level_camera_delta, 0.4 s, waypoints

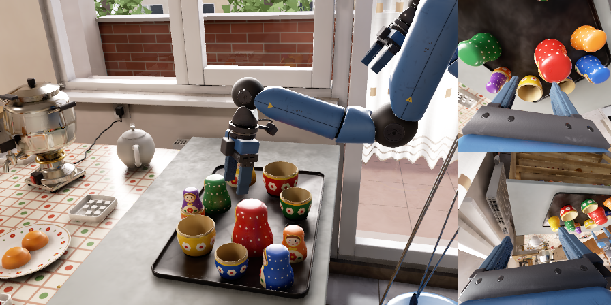R 439 347 1369, -61 79 0, 1 0 -100, 94. L -10 509 920, -17 98 -7, 40 0 -92, 66. Base. Camera 676, -2 42 91, 100 5 0

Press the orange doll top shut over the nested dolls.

R500500500 L621536428500443499500 B500500500
